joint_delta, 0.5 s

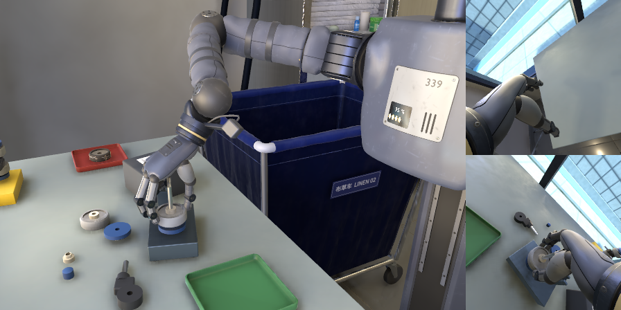R joints 104 51 -115 120 53 -63 80, 526 -191 78, 0 0 -100, 100 1 0, 52, tips 14 13 124, 24 80 126, 7 80 125, -10 43 56, -22 42 51. L joints 41 64 -6 122 67 -103 31, 466 362 229, 0 0 -100, -100 0 0, 96, tips 15 12 123, 21 -106 124, 4 -106 125, -13 -107 122, -28 -104 102. Torso joints 633. Base. Camera 764 430 465, -48 -79 -39, -85 52 -1

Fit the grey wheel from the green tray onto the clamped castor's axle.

R500505501509495496504485t502515499i499492499m499493499r500500500l500500500 L499500501500500500500500 B500500500
